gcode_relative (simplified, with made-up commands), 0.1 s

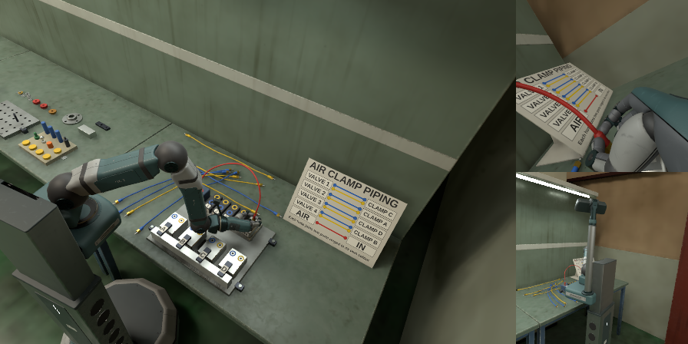R 438 -500 95, 91 -31 -29, -29 -95 9, 1, tips 19 34 106, 19 56 108, 7 45 62. Base. Camera -361 -746 1156, 68 23 -70, 39 -92 9

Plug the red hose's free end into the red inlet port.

G91 G1 X0.0 Y0.0 Z0.0 A0.0 B0.0 C0.0 S0.0
M100 (thumb) 0.2 2.1 -2.0
M100 (index) 0.2 -2.0 -2.1
